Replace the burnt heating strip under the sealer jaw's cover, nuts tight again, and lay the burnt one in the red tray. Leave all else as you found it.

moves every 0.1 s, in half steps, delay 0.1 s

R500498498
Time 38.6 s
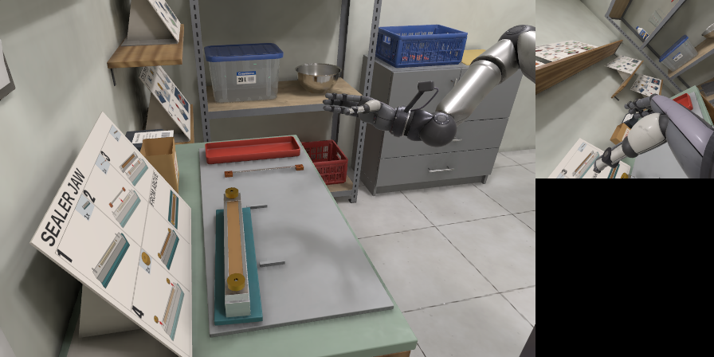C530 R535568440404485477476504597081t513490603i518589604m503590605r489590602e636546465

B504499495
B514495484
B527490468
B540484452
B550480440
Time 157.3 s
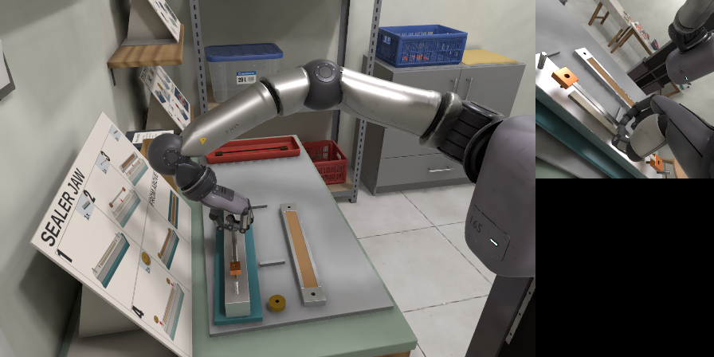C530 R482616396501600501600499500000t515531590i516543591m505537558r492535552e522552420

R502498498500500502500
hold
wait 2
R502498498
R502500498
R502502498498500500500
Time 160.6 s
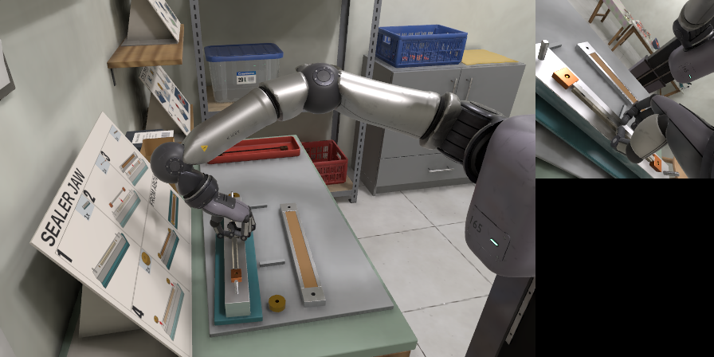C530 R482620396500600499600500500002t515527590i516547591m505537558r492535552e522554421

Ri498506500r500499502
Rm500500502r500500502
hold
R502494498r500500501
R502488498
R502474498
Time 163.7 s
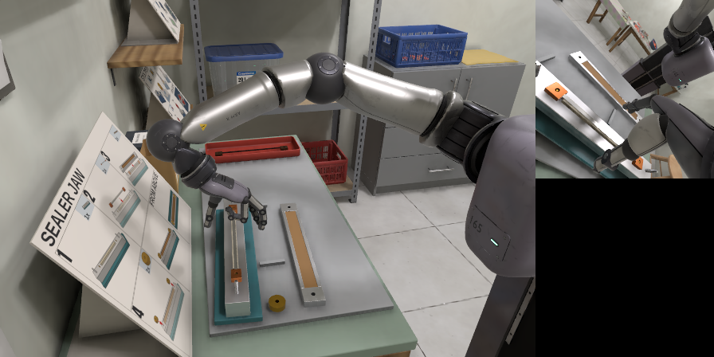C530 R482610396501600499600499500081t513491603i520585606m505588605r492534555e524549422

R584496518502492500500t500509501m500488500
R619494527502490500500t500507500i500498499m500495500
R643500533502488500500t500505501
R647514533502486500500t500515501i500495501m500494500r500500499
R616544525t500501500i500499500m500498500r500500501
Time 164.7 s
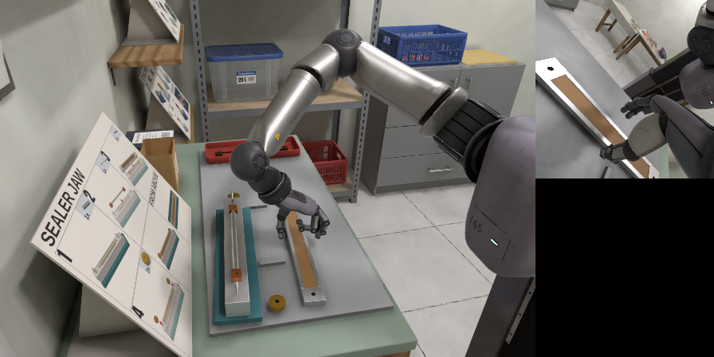C530 R514623403500600501599500510060t513503604i520576605m505575605r492534556e536543443

hold
R502500498
hold
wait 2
R500510500t500504500i500495500m500496500
R500522500498502498500t500512500i500488500m500488500
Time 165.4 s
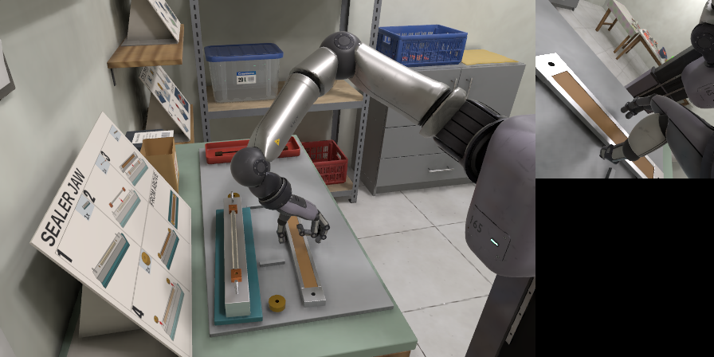C530 R514625403500600500599500510059t513503605i520575605m505575605r492534556e535544443

R500528500t500512500i500488500m500488500
R500524498t500511500i500488500m500489500
R500514498t500503500i500495500m500495500
R502506498t500499500i500496500m501500500
Rt500503499i500499499m500498499r500500499
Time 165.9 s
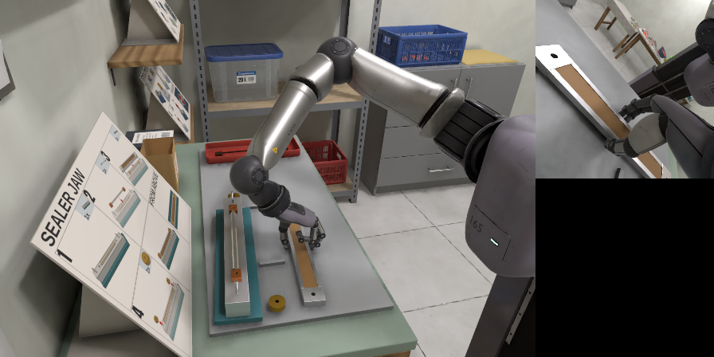C530 R514629403501600500600499509036t513514605i520562605m505563605r492534556e533547442

Rt500510498i499496499m500496498r500500497
Rt501515497i499495499m500493498
Rt501513498i499494499
Rt501514498i500492499m500493499r500500498
Rr500500498
R500494498r500500498
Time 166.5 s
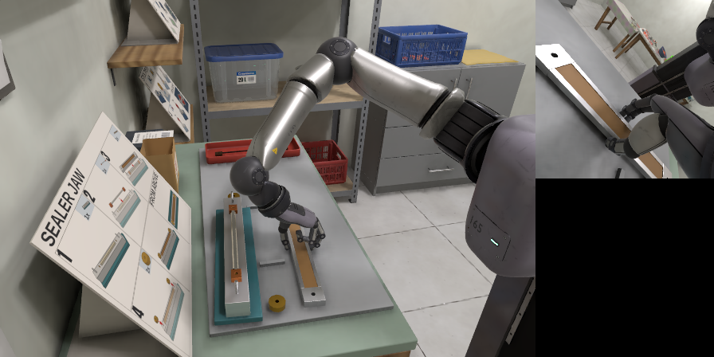C530 R514630403501600500600499509033t513516604i520561605m506562605r492534552e534547442

R500490498i499493499r500500498
R500478498
R502466498m499493498r500500498
R502456498
R502450498r500501498
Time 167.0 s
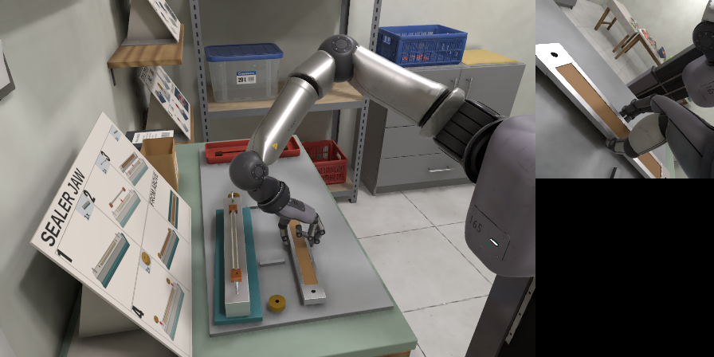C530 R514625403501600500600499509033t513516604i520561605m505562605r492534550e535545443

R502460498
hold
hold
Rm500493498r500501499
hold
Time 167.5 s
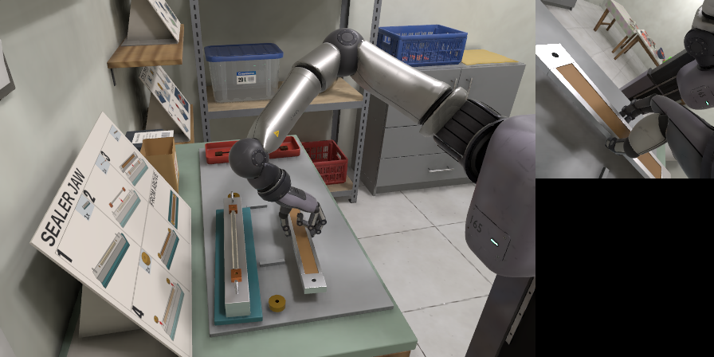C530 R514621403501600500600499509033t513516604i520561605m505562605r492535548e536543444

hold
R500480498
R498458498
R483426493
R461410490
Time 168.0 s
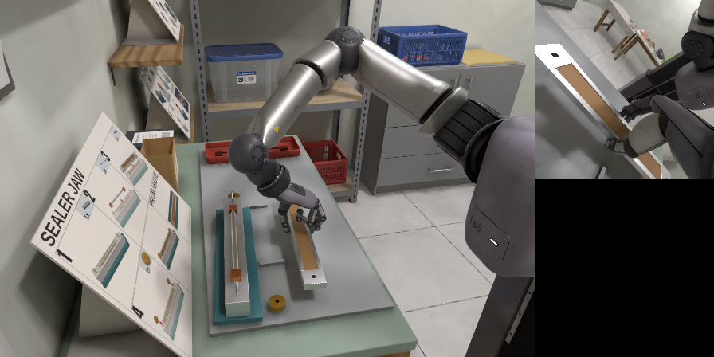C530 R513616403501600499600499509033t513516604i520561605m505562605r492536547e537541444

R418426480
R383456473
R359484466
R359498466
R393510472498498502500
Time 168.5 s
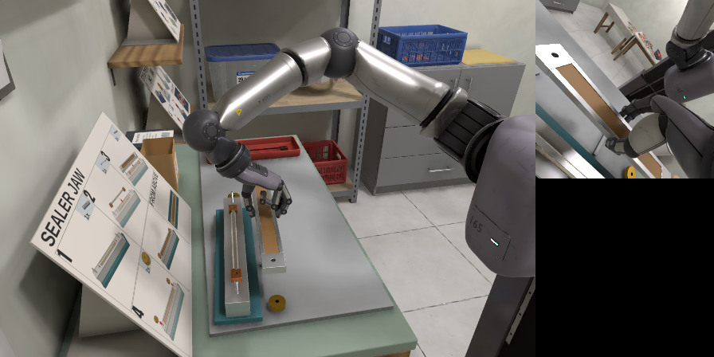C530 R490606399501600499600499509033t513516604i520561605m505562605r492536547e528543428

R432518480
R469516491
hold
R498502498
hold
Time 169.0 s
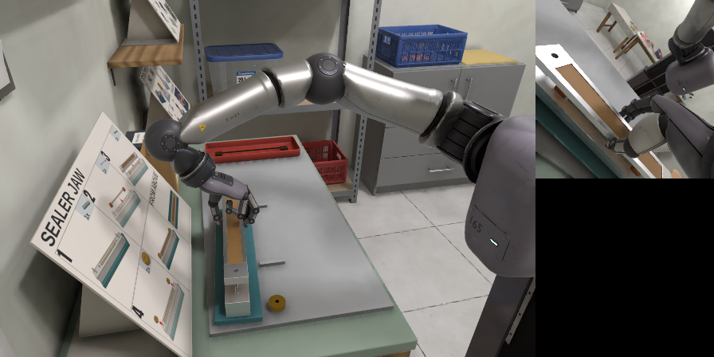C530 R481609397501600498599499510033t513516605i520561605m505562605r492536547e523549420

hold
hold
hold
hold
R504496501
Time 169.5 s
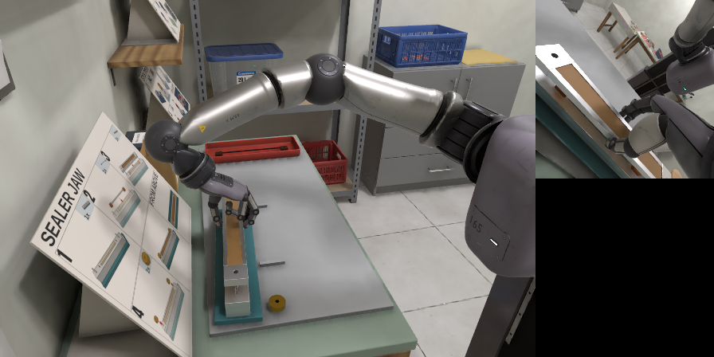C530 R481609396501600498599500510033t513516605i520561605m505562605r492536547e523549420

hold
hold
hold
hold
hold
hold
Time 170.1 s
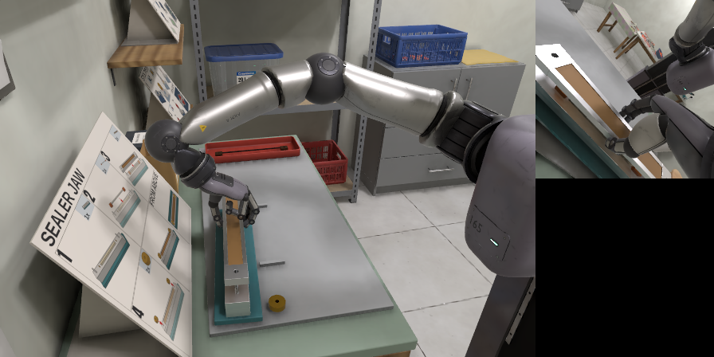C530 R481609397501600498599500510033t513516605i520561605m505562605r492536547e524549420

R505498497502502500500
hold
hold
R502498498
R502498498
hold
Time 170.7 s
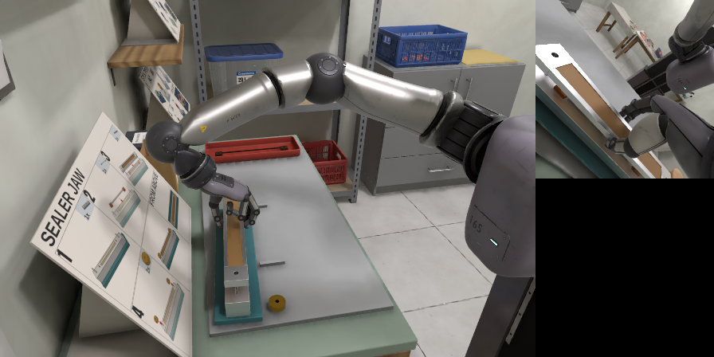C530 R482609397501600499600500509033t513516605i520561605m505562605r492536547e524549420

hold
hold
hold
R503498496
hold
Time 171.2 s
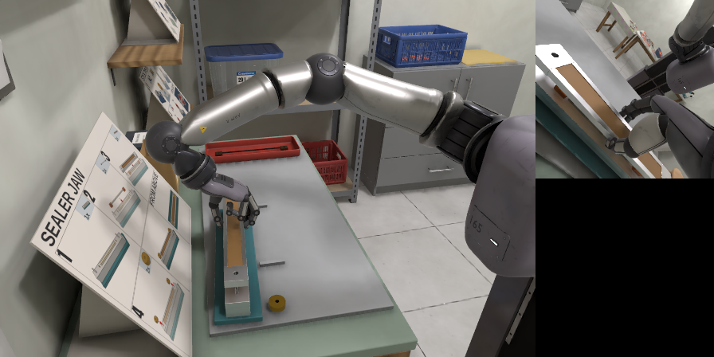C530 R482610397501600499600500509033t513516605i520561605m505562605r492536547e523549420

R503500496
R502502498
R502502498
R502502498
R502502498
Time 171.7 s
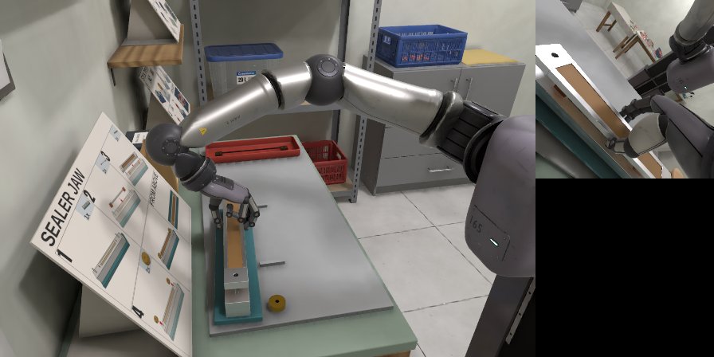C530 R482611396501600499600499509033t513516605i520561605m505562605r492536547e523550420

R502502498
hold
hold
hold
R502508498
R504520499498500500500
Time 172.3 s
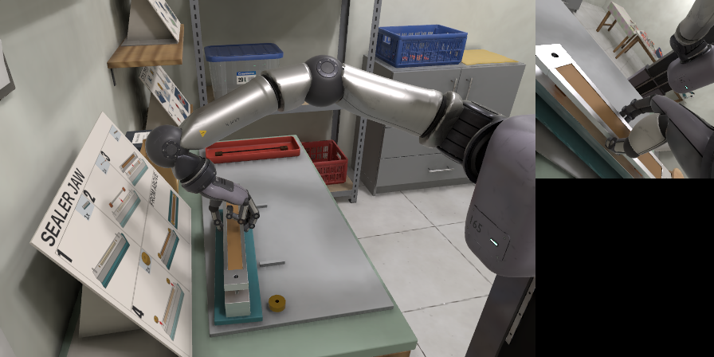C530 R482611396501600499600499509033t513516605i520561605m505562605r492536547e523550420

R504530499
R502530498
R502520498
R502510498
hold
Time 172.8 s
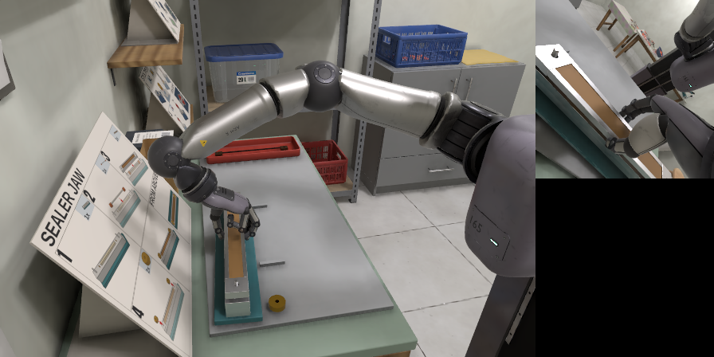C530 R482617396501600498600499509033t513516605i520561605m505562605r492536547e522553420

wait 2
R502496498t500510498i499495499m500495498
R502494498t500503500i500498500m500498500
R502492498t500499500i500501500m500501500
R502488498t500498500i500502500m500502500
R502474498502500500500t500497500i500504500m500504500
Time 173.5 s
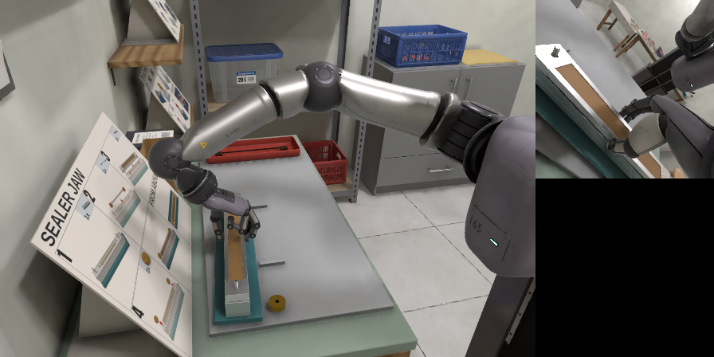C530 R482617396501600498600499509036t512514605i520562606m505563606r492536547e522553420

R505460495502496500500t500496500i500505500m500505500
R516446476504470503500t500490500i500511500m500511500r500499504
R531442452504438503500t500492500r500498505
R549454426502402502500r500498506
R562474408502378500500r500499504
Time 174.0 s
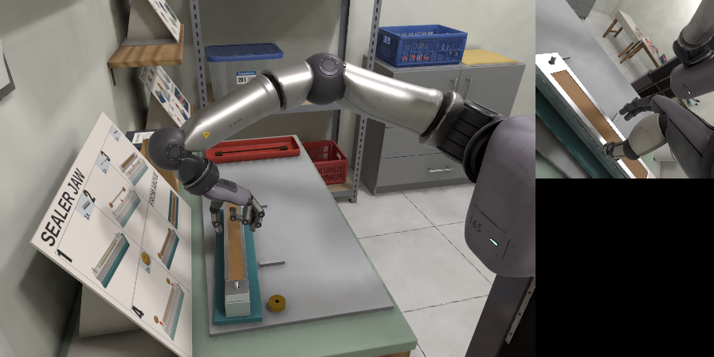C530 R484608392500600500596500529056t512505605i520573606m505573605r492534551e524545417

R567490400502364500500r500500503
R567498397502360500500
R567510400500362500500
R561528410500368500500r500500501
R546558436500394500500
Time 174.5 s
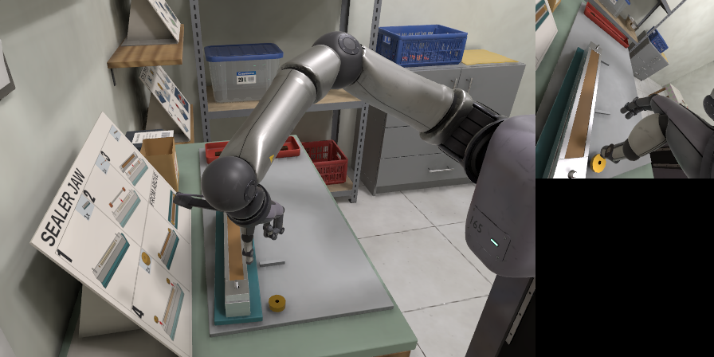C530 R497607372499600500531500595058t512504605i520574605m505575605r492534555e527537406

R526584461500424500500
R510586483500454498500
R503570494498472498500
R502542498498486500500
hold
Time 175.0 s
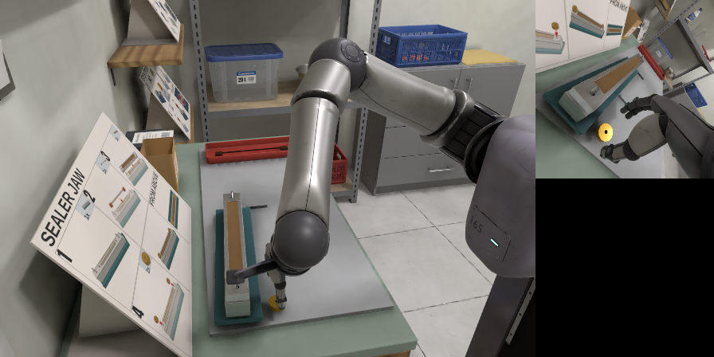C530 R501622365500600500485500599058t512504605i520574605m505575605r492534556e525541403

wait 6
R500500500
hold
hold
R498512498t500507500i500492500m500492500
R496524497502500498500t500511500i500489500m500488500
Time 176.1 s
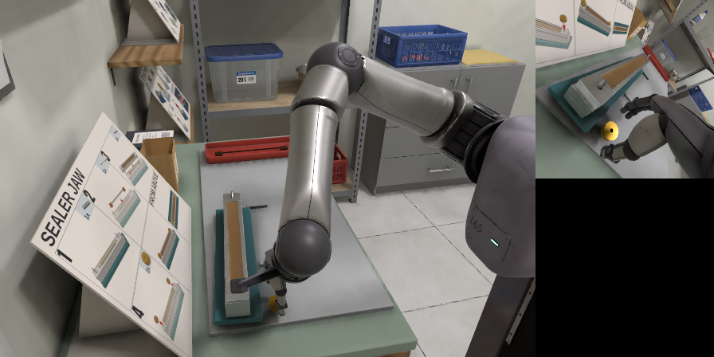C530 R501624366500600500484500599058t512504605i520574605m505574605r492534556e525541402

R496530497t500511500i500489500m500488500
R498526498t500510500i500488500m500488500
R500516498t500510500i500495500m500495500
Rt500508500i500494500m500494500
R502502500t500504500
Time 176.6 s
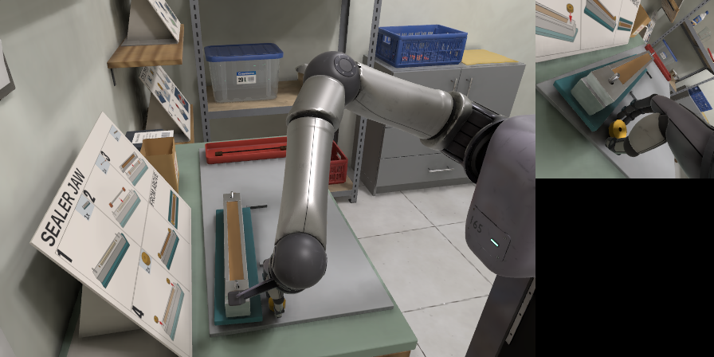C530 R500629365500600501484499599027t512519605i520559606m505559606r492534556e524545401

Rt500501499m500498499
R502500500t501509498i500496499m500496498r500500499
Rt502517495i499493498m500492497r500500497
Rt502520493i499491497m500491496
Rt501519494m500490496
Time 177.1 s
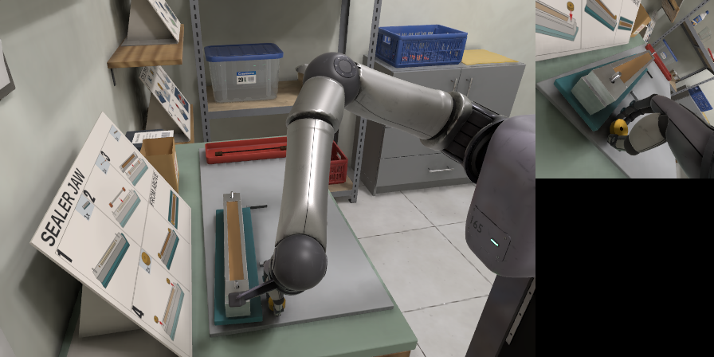C530 R500629365500600501484499599022t513522604i520555605m505557605r492534555e524545401

R502494498t500513496i499493498m500491497r500500498
R502488498r500500498
R502476498t500513497r500500498
R502466500t500513497i499494499r500500498
R500456500
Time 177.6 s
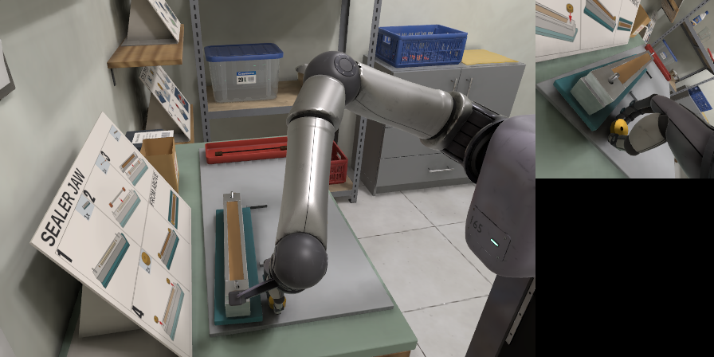C530 R501628365500600501484499599021t513522604i520554605m506557605r492534551e524544401

R500452500t501512497i499496499m499493498r500500498
R502462498r500501498
R502478498t501511497
Ri500496499
hold
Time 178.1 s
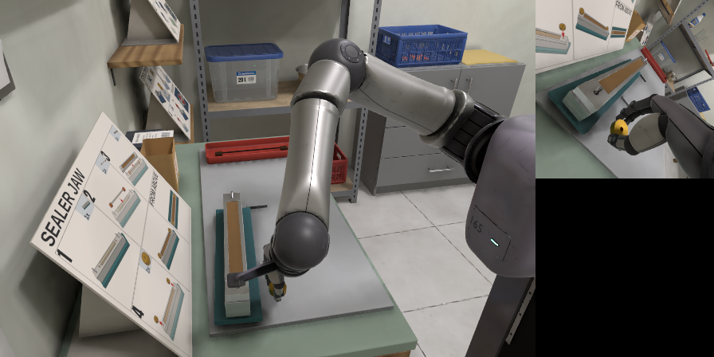C530 R501620365500600501484500599021t513522604i519554605m505557605r492535548e526540403

Rt500511497r500501499
hold
R502490500500492500500
R502476500500478500500r500501499
R498454500498450500500
R494432497498416500500e532444547
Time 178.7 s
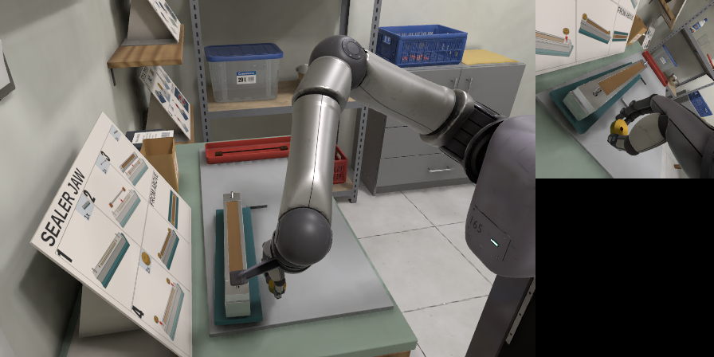C530 R500617365501600500473500596021t513522604i520554605m505557605r492536547e527537405

R484428496498386502500
R471442492500368502500
R457464490500358502500
R447482486502352500500
R443494486502354500500
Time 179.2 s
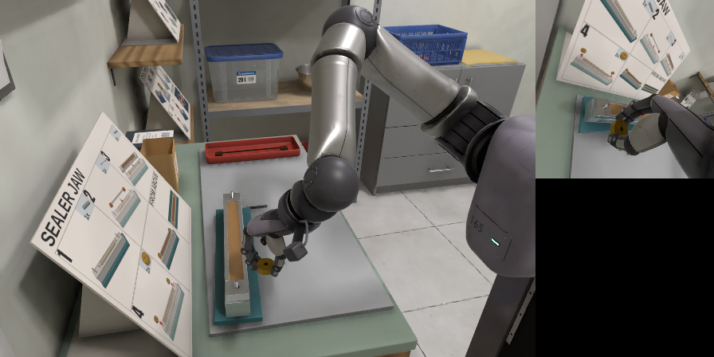C530 R494607364501600500408501539021t513522604i520554605m505557605r492536546e533530421

R445498486500360502500
R455504489500380502500
R469510493498408502500
R482512497498442502500
R492510497498470500500
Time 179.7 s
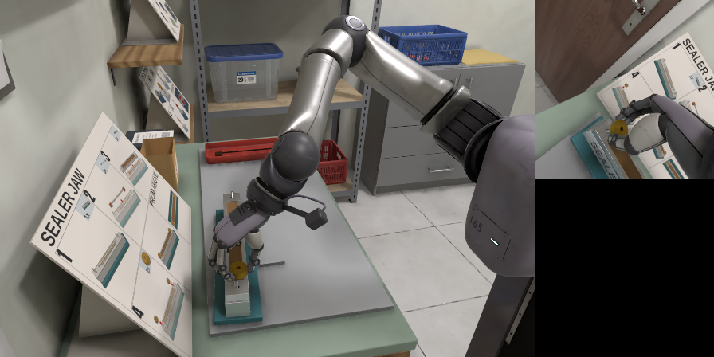C530 R485608362500600500408500461021t513522604i520554605m505557605r492536546e535537436

hold
hold
hold
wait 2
Rt499511498i499495499m501493498
hold
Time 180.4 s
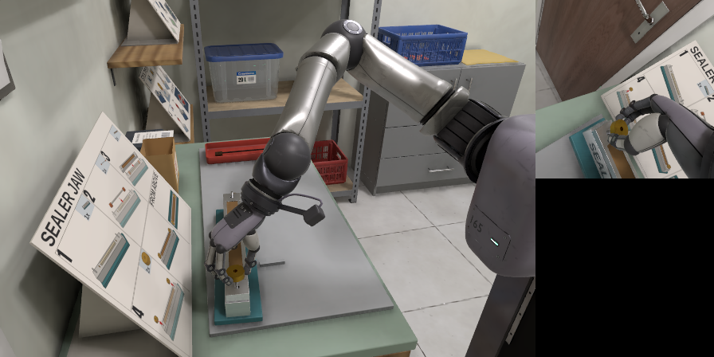C530 R485609362501600500410500456021t513522604i520554605m505557605r492536546e535538437

hold
R502502498t500509498i499497499m500494498
R502504498502500502500t500506498i500499499m499496498
R502506498t500505499m499496499r500499501
Rt500503499i500500499m500497499r500499502
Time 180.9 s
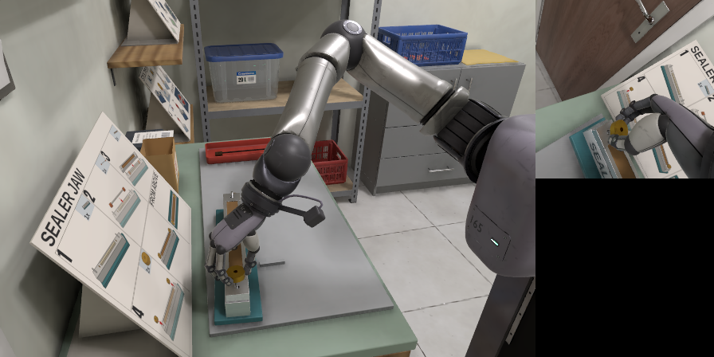C530 R485610362500600500410500456022t511521604i520554605m505557605r492536546e535538437

R502504498t501506499i499498500m500496499r500499503
Rt501511497i499496499m500493497
R502504498t502518495i499493498m500491496r499500500
R500504498i499493498m500490496r500501499
Rr500501498
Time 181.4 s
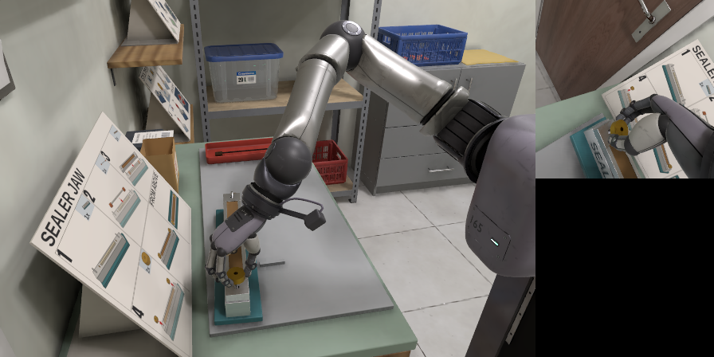C530 R485611362500600500410500456021t512522604i520554605m506556605r491536549e534539437

hold
hold
R503502496t502516496m499491497
R503504496t502515496
R503508496500500498500t502514496i499495498
R502508498500504498500t501513497i499495499m500492498
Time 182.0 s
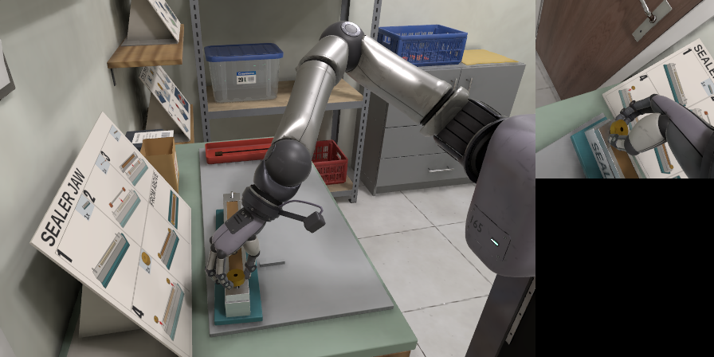C530 R485612362500600500410500456021t512522604i520554605m505556605r492536547e534539436

R500506500500520500500t501512497i500496499m500493498
R500502502500542502500
R500500500500578502500t501511498e485488451
R500500500500612500500t501509498i499497499m500494498
R498500500500634500500t500508498
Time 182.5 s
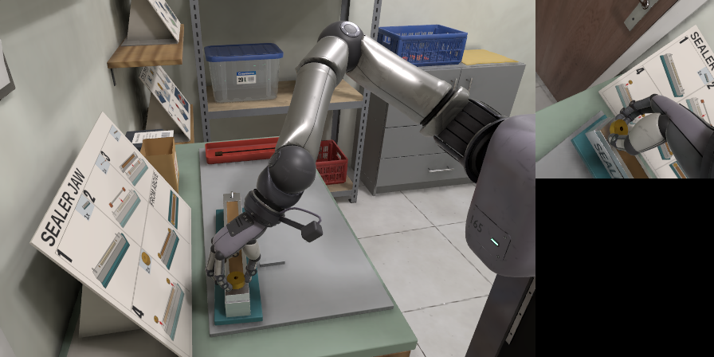C530 R485613362500600500402500482021t513522604i520554605m506557605r492536547e532537430

R500500500502642500500t500507498i499498499m499495498
R500500500502644500500t500506499
R502500500502646500500t500509498m499495498
R502498500502646500500t501514497i499495499m500493498
R504498501502644500500t502519494i499492498m500490496
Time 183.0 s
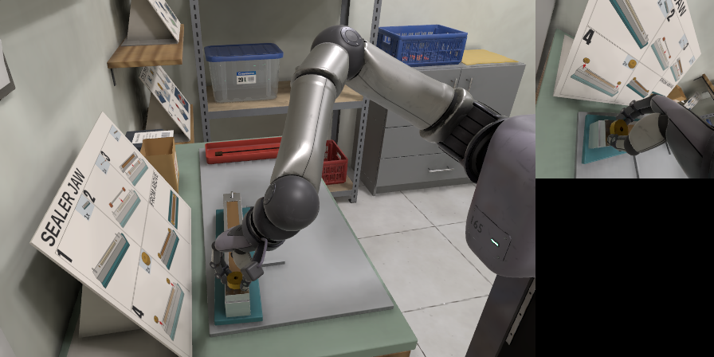C530 R484613362501600500433501574022t512521604i520554605m505556605r492536547e526538407

R504500501502644500500t502519494
R504500501502644500500t501517495i499493498e488552430
R506500501502644500500t501515496i499494498m500491497e495544437
R506500501500644500500t500513497
R504500499500644502500t500512497i499495499m500493498
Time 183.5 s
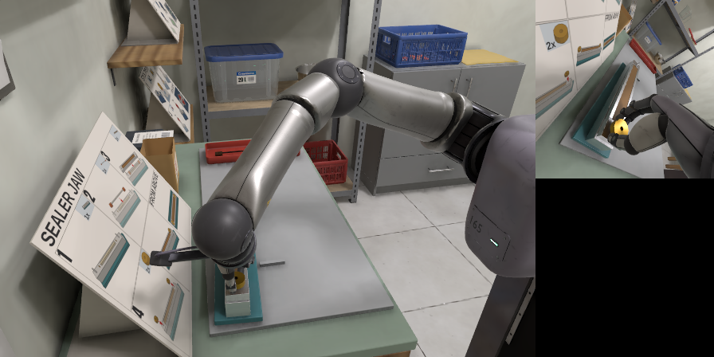C530 R484613363501600500530499595021t513522604i520554605m506556605r492536547e524548392

R504500499500644502500t499510497i499496499
R504500499500644500500t499510498
R505500497500644500500t499508498i499496499m499494498
R505500497500644500500
R505500497500644500500t499509498e488508609
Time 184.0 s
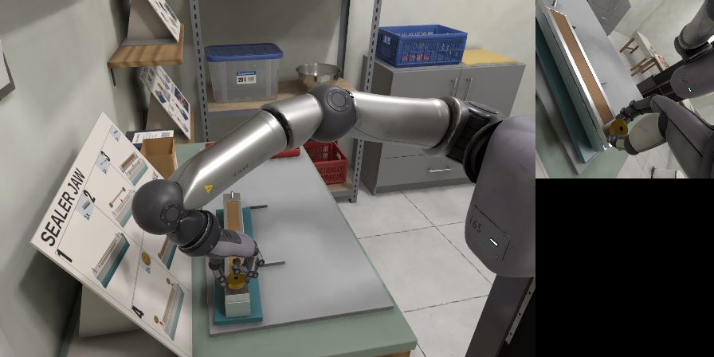C530 R484613363500600500597500524022t513521604i520554605m506557605r492536547e521556397

R503500496500646500500t499510498e494514639
R503500496498646500500t499512497i499496499m500493498e506522658
R501498496498646502500t500513497i499496499
R501498496498646502500
R501498496498646502500
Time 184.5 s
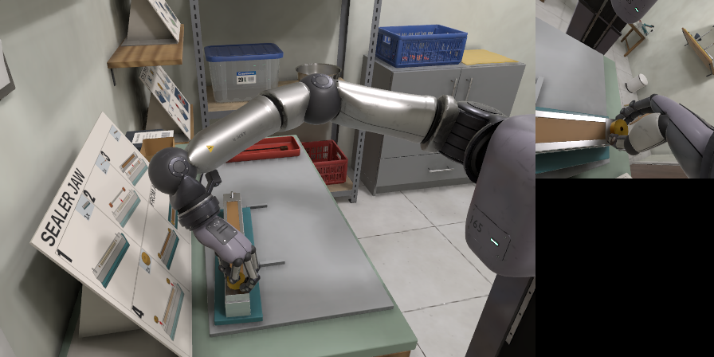C530 R485613363500600501570501429021t513521604i520554605m506556605r492536547e523556426

R499500496498646502500t500511497
R499500494498646502500
R499500494498638502500t500510498i499497499m499494498e554392518
R501498496496598501500t499509498
R500498500496554501500
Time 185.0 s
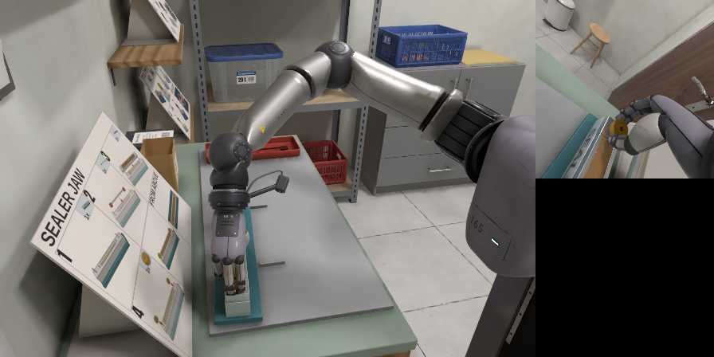C530 R485613362500600501485501401021t513521604i520554605m506556605r492536547e532545438

R498500500498520500500t500512497
Rm500494498
Rt501512497i500497499
Rt501513497i500496499m500493498
R498500500500496500500t500507499i500498500m500496499
